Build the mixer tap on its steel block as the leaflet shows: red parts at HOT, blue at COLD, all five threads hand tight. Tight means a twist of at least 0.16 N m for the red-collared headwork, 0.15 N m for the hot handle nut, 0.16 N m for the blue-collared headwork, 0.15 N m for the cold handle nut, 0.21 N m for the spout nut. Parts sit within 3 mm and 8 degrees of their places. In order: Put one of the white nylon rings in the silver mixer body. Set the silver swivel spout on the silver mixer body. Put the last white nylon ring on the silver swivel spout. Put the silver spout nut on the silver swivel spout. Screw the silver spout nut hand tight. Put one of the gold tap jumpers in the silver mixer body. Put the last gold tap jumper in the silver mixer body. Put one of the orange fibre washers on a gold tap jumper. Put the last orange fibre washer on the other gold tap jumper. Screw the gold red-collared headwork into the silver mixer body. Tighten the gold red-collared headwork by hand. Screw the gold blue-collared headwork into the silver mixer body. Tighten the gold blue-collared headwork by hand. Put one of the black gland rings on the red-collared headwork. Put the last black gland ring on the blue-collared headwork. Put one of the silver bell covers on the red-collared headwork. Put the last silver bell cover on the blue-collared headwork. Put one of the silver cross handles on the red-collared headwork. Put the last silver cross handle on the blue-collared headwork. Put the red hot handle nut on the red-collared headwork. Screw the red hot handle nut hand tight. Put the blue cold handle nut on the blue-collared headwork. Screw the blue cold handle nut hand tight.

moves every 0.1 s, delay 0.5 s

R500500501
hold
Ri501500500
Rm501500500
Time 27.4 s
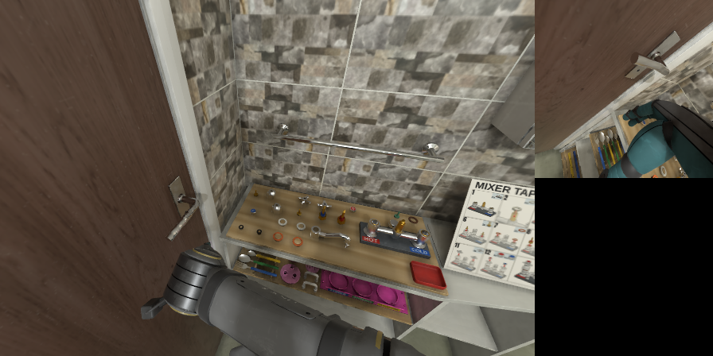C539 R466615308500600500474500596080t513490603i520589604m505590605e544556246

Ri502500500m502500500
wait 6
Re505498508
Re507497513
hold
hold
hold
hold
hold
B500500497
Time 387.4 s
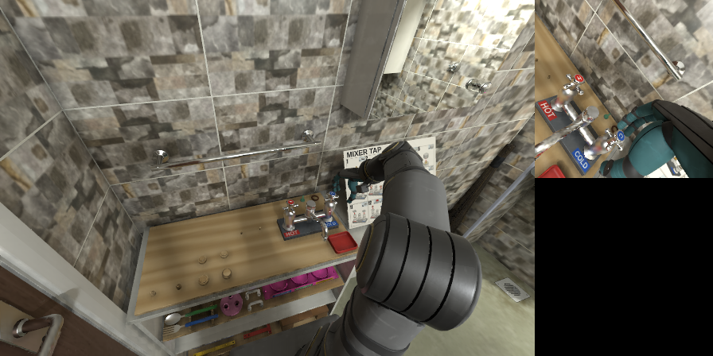C539 R560609368500600500458500591045t512511605i520568606m505568605e537549278

hold
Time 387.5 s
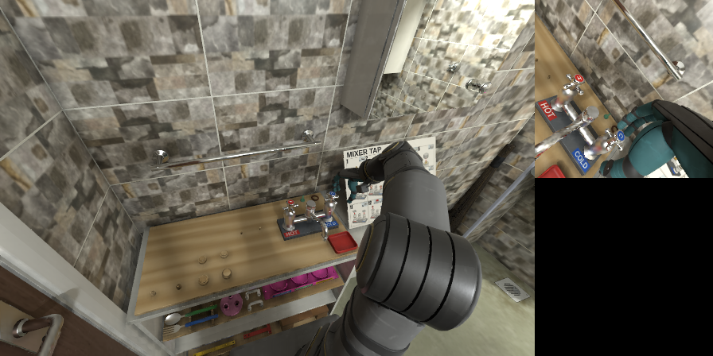C539 R560609368500600500458500591045t512511605i520568606m505568605e537549278

done
